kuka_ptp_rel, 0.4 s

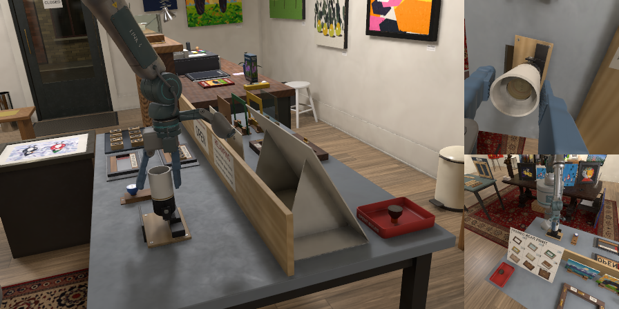R joints 6 57 96 0 28 121, 602 -61 127, 0 0 -100, 79 -61 0, 76. Torso joints 389. Base. Camera -1 -817 559, 69 63 -36, 65 -76 -7

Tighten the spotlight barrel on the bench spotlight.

PTP_REL {A1 -2.50, A2 0.10, A3 -0.21, A4 0.54, A5 0.00, A6 -44.61}
